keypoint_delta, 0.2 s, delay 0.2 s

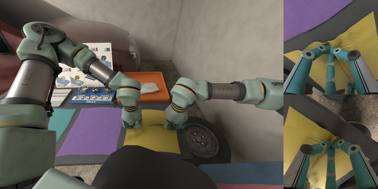R 147 465 279, 0 100 4, 4 4 -100, 4, tips 0 -9 147, 8 6 147, -8 6 147. L -42 463 283, 0 100 5, -4 -5 100, 1, tips 0 6 146, 8 -5 147, -8 -5 147. Base. Head 18 42. Camera 483, 0 67 74, 100 0 0

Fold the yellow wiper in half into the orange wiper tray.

R500484500500501495499500504t500504497i499499499m501498499 L501485499500500497499499506t500498499i499501499m501501499 B500500500
